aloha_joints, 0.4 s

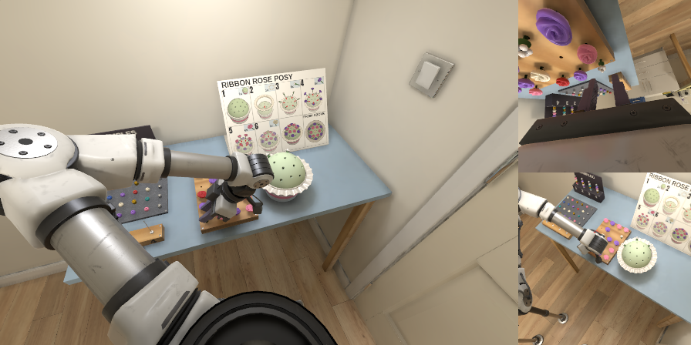R joints -60 111 110 131 101 101 19, 595 149 852, -2 67 -75, -100 -3 0, 26. Torso joints 588. Base. Camera 250 -1 1380, 69 -1 -72, -1 -100 0
[-1.044, 1.945, 1.919, 2.289, 1.755, 1.756, 0.339, 0.24, 0.588, 0.000, 0.000, 0.000]

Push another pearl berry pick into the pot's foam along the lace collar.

[-1.018, 1.906, 1.977, 2.277, 1.803, 1.741, 0.311, 0.24, 0.588, 0.000, 0.000, 0.000]
